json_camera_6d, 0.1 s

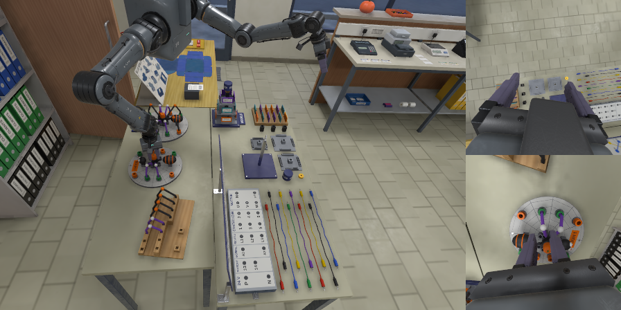R -401 9 1268, -9 68 73, -92 22 -32, 28. L 443 -440 1210, 42 66 62, -21 74 -64, 94. Base. Camera 1133, 8 -68 -73
{"right": {"position": [-0.401, 0.009, 1.268], "rotation": [0.377, 0.698, -0.609, -0.922, 0.221, -0.318], "gripper": 0.028}, "left": {"position": [0.443, -0.440, 1.210], "rotation": [0.881, -0.138, -0.453, -0.213, 0.738, -0.640], "gripper": 0.094}, "base": [0.000, 0.000, 0.000]}

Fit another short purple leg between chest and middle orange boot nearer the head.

{"right": {"position": [-0.401, 0.007, 1.265], "rotation": [0.376, 0.699, -0.608, -0.922, 0.220, -0.318], "gripper": 0.028}, "left": {"position": [0.443, -0.442, 1.208], "rotation": [0.881, -0.137, -0.453, -0.213, 0.739, -0.640], "gripper": 0.094}, "base": [0.000, 0.000, 0.000]}
